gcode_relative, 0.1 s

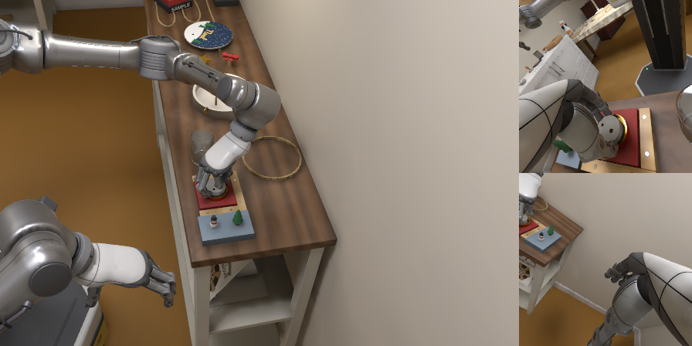R 571 -255 204, 0 0 -100, 94 34 0, 104, tips 9 -10 133, 25 112 135, 7 113 135, -11 113 131. L 634 148 50, 0 0 -100, 60 80 0, 41, tips 14 -22 134, 26 -79 135, 7 -79 135, -11 -46 61. Camera 793 -674 995, -5 68 -73, 98 16 8

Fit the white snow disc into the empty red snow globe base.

T2 G91 G1 X0.0 Y0.0 Z0.0 A0.0 B0.0 C0.0 S27.0
T2 M100 (thumb) 0.0 2.2 0.6
T2 M100 (index) 0.4 -2.0 0.5
T2 M100 (middle) 0.0 -2.0 0.5
